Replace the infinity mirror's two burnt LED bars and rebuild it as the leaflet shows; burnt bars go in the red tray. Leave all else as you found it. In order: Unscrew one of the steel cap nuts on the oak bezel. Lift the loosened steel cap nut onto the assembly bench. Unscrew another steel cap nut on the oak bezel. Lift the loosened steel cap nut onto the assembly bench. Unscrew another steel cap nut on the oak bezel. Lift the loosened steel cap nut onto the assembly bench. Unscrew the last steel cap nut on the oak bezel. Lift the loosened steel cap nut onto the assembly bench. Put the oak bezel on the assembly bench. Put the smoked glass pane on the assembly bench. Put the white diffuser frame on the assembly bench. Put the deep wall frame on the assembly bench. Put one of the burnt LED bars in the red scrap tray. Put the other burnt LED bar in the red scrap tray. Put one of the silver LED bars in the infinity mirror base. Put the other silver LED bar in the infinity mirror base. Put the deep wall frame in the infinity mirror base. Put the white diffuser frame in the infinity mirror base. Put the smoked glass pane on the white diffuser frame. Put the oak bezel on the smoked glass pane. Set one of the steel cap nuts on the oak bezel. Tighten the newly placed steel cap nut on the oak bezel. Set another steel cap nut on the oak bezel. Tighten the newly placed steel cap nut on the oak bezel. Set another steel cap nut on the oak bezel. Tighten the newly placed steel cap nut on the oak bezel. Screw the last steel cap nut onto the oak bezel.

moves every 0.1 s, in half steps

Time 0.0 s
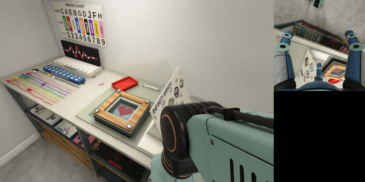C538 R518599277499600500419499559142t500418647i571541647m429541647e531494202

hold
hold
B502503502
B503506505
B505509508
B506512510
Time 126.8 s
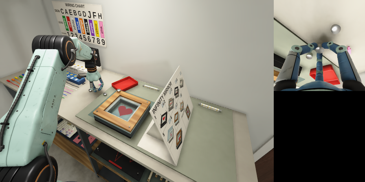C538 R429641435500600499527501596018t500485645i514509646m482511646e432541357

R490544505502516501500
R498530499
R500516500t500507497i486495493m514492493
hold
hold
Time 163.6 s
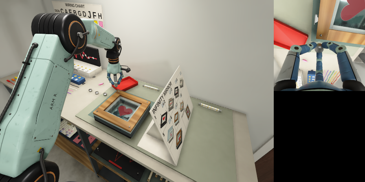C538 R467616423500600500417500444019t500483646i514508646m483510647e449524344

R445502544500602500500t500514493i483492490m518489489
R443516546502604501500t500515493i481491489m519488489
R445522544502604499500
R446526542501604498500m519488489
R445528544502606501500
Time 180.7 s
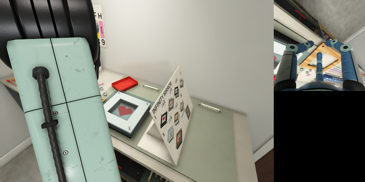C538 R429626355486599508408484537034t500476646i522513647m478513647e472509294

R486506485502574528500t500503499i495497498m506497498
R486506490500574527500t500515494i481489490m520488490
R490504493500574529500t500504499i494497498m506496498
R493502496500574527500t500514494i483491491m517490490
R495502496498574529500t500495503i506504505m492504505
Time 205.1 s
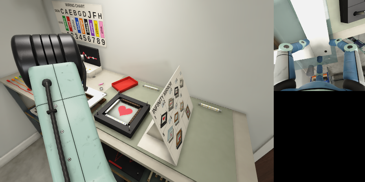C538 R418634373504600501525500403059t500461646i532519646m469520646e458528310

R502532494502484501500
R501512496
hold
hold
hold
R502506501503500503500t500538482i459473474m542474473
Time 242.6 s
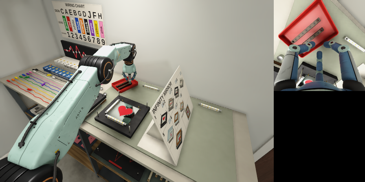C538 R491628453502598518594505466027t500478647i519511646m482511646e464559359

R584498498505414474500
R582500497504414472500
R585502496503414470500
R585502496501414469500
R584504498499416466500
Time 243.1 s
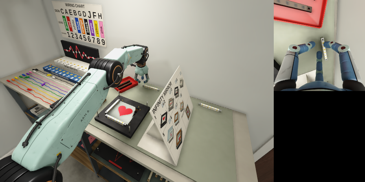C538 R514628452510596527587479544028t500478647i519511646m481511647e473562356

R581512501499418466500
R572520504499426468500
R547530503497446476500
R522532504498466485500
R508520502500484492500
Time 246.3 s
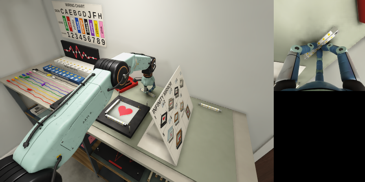C538 R522642437507599516543483589013t500485646i509511643m489508644e478559353

R482510461486500506500
R488510476489500503500
Rm499500500
R499510498498500501500
R501510498
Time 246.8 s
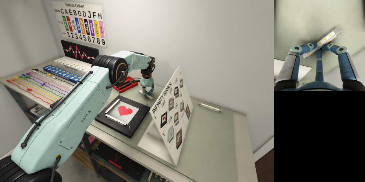C538 R519642432505599509544490589016t500484646i510513644m486508646e477556353

hold
Rt500499500i504499502
Rt500498500i505499502m498501501
Rt500494501i508501502m495503501
Rt500493501i509501502m494504501
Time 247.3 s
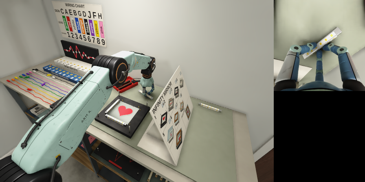C538 R520642431504599509544490589020t500482646i510514644m485509646e477556353

Rt500494500i510500502m495503500
Rt500496500i509497502
Ri504498501
hold
hold
Rt500498501
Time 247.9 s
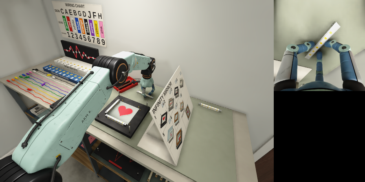C538 R520643431504600509544490589032t500476646i521512647m480512646e477557353

R500502500500502500500t500493501i504502500m495502500
R498502501495514503500t500492501
R495504503490526505500t500491501m496502500
R494506500493520504500
R492504493495510503500
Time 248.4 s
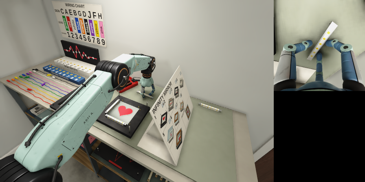C538 R519644431502600503555496583042t500470646i525514647m475514646e478562354

R491500489
R491498489
R491496489t500499500
R491494489t500502500
R491492489t500503500
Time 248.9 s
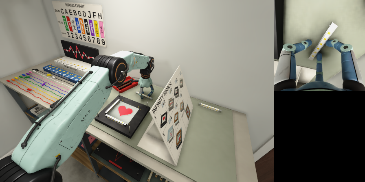C538 R516643428502600502556497583044t500468647i525514647m475514646e476556353

R491494489t500503500
R493492488
R493492488
R493490489
R493490489
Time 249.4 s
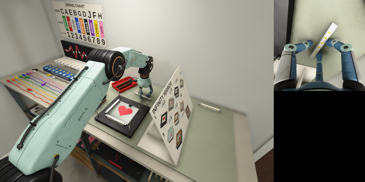C538 R514641425502600503556497583042t500471647i525514647m475514646e475550351

R497480497
R501474502
R503482503
hold
R500500500
hold
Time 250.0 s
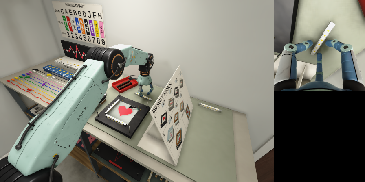C538 R514637425502600502556497583042t500471647i525514647m475514646e474548351

hold
hold
R489500509t500503499i496498499m503499499
R477500522t500507498i492495497m507496498
R465502533498500501500t500502500i497498499m502499500
R459506540497498503500i502501501m499500501
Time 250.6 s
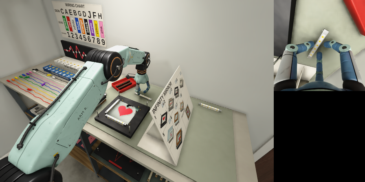C538 R508637430501600501556498583033t500475646i520511645m479512646e473551353

R465518533
R477530520498500501500
R489534507i501501500
R497532503
R502520501
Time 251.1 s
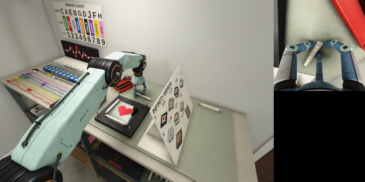C538 R504644434500600500555500583037t500473647i523513646m477513647e471561357

hold
hold
Rt500505500i496498500m504498500
hold
Rt500505500m504498500
Rt500505500i496498500m504498500
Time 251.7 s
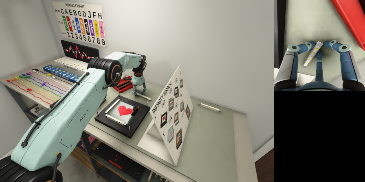C538 R504644434500600500555500583030t500478647i520512646m480512647e471561357

Rt500505500m504497500
Rt500505500i497498500m504497500
Rt500501500i496498500m504497500
Rm500500499
Ri496497500m499500499
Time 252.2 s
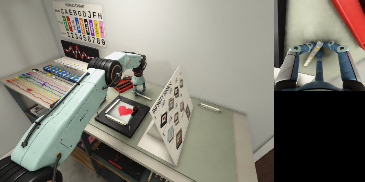C538 R504644434500600500555500583023t500480647i516510647m483510647e471561357

R500506500i496497500
Ri496497500
Ri495497500
Rt500507497i493495496m506496497
Rt500514494i486491492m514492493
Rt500518491i481488487m519489489
Ri487488490m514490492
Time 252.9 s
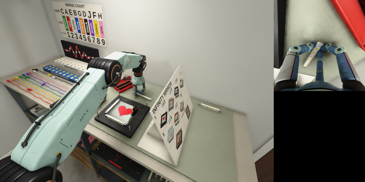C538 R504644434500600500555500583010t500481646i505508643m492508642e471561357

R502498501i493487493m507490495
R502486501t500517492i495487494m505490496
R502476501i495486494
R501472498
R500476500i496485494m504489496
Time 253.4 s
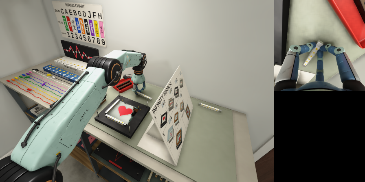C538 R504640434500600500555500583010t500481646i505508643m492508643e471559356

hold
hold
Rt500519491i497485494m503488496
hold
R501494498497506495500
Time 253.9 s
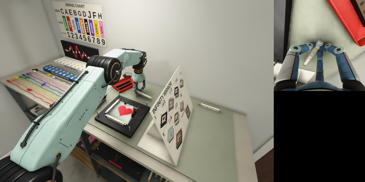C538 R504638434500600500555500583010t500480647i505507643m492507643e471558356

R501484498493518488500t500519490i498485495m502488496
R499478496491528481500
R498478491488536476500t500520490i499484495m501488496
R500480487490540472500
R503486484490540470500i499485495m500488496
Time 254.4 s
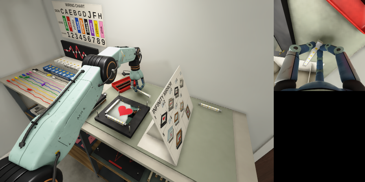C538 R505633432516598490575494565010t500480647i506506644m492507643e466558358

R501488482493538469500t500518491i488490491m510492492
R502490480495538467500
R502490480496538465500
R502492480498536466500
R502494480500534465500
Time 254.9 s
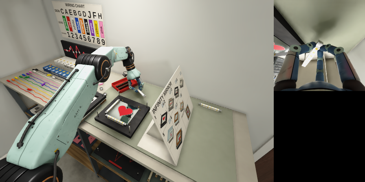C538 R506631426538589475589472536009t500481646i505508643m493507643e460558360

R502494478501536463500
R502494478503534463500
R502496478503532461500t500517492i490488491
R502496478506530460500
R502500478506530458500
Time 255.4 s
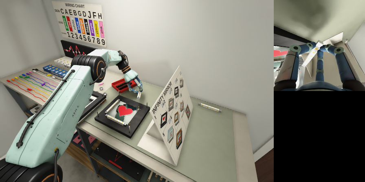C538 R507629419557573462580441507009t500481647i505508643m493507643e455560361

R502502478508528459500
R502508480511526457500
R503512482510522459500
R501520488509520461500
R500526494507514471500
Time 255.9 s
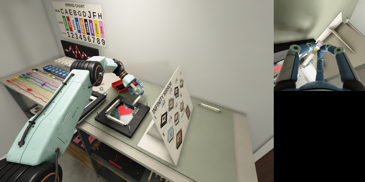C538 R509631414571552453552416484009t500481647i505508643m493507643e451568364

R499528498503506484500
R500520500i491487491m509490493
R500510500500500500500
hold
hold
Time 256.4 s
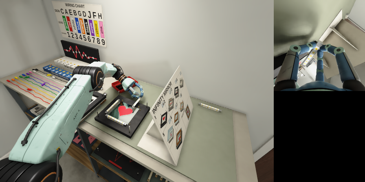C538 R509635414573548451545413482009t500481647i505507643m493507643e451573365

R502506499498500501500
R505512497497498503500
R505514497
R502510499
R500506500499500502500
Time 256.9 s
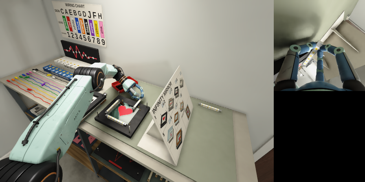C538 R509638413573548451546413483009t500481647i505507643m493507643e452574365

hold
hold
R500502500
R500504500i492486491
hold
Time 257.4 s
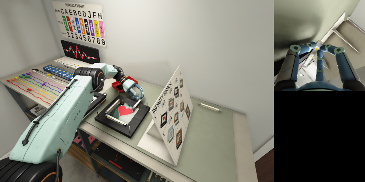C538 R509638413572549451547413484009t500481647i505507643m493507642e452575365

Ri489490491m509491493
hold
hold
Rt500509496i494494496m505495497
Rt500499500i500499500m500499500
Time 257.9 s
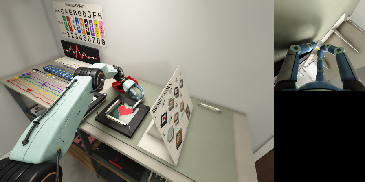C538 R509638413572549451547413484010t500481647i505508643m493508643e452575365

Rt500497500i502501500m498501500
Rt500496500i504502500m496502500
Rt500491499i513506501m489505501
Rt500491500i515506502m485506503
Rt500495500i513504502
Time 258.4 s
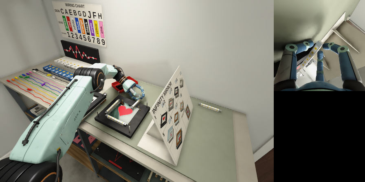C538 R509638413572549451547413483030t500472646i516512645m483512644e452575365

Rt500499500i508502502m492502502
Ri505501501
Rm498500501
hold
hold
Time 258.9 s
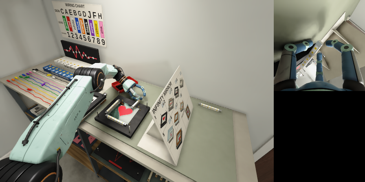C538 R509638413572549451547414483041t500471646i525515646m475514646e452574365

R493494504t500504500i497498500m504498500
R485484508502500501500
R484468506509500511500t500505500i497498500m504498500
R486458498521502529500t500504500i496498500m503498500
R494460477539504551500t500503499i496497499m504497499
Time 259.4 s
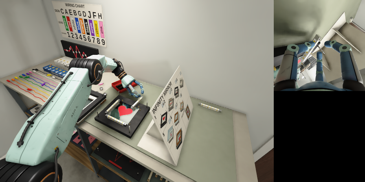C538 R506632414564564457559424474031t500477646i520512646m480512646e451564363

R498466458552506570500t500502500i498499500m502499500
R500472444557510582500t500505498i494496497m507496497
R502482444555510581500t500499500i501500500m499500500
R504500459545508566500t500504499i495497498m506497498
R503516476533506545500t500498502i502502502m497502502
